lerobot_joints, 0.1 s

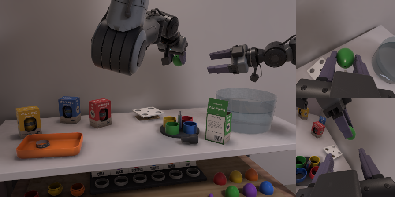R joints -15 34 -32 114 -11 0 -23, 391 -38 249, 63 75 -19, 67 -40 63, 59. L joints -8 18 -21 118 -23 -46 13, 471 69 259, 68 -44 -59, -62 -77 -13, 40. Torso joints 698. Base. Camera -522 402 371, 95 -21 -25, -21 -98 0
{"right_j1.pos": -15.1, "right_j2.pos": 33.6, "right_j3.pos": -31.7, "right_j4.pos": 113.7, "right_j5.pos": -11.5, "right_j6.pos": 0.5, "right_j7.pos": -23.0, "right_grip.pos": 63, "left_j1.pos": -7.9, "left_j2.pos": 18.0, "left_j3.pos": -20.6, "left_j4.pos": 118.2, "left_j5.pos": -22.9, "left_j6.pos": -46.1, "left_j7.pos": 13.2, "left_grip.pos": 43, "t1.pos": 698.5, "forward.pos": 0.0, "left.pos": 0.0, "turn_left.pos": 0.0}

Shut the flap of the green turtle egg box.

{"right_j1.pos": -24.6, "right_j2.pos": 37.1, "right_j3.pos": -29.7, "right_j4.pos": 119.2, "right_j5.pos": -10.6, "right_j6.pos": -3.0, "right_j7.pos": -14.7, "right_grip.pos": 68, "left_j1.pos": -10.2, "left_j2.pos": 20.3, "left_j3.pos": -28.0, "left_j4.pos": 118.8, "left_j5.pos": -6.9, "left_j6.pos": -55.9, "left_j7.pos": -0.5, "left_grip.pos": 40, "t1.pos": 698.5, "forward.pos": 0.1, "left.pos": 0.0, "turn_left.pos": 0.0}
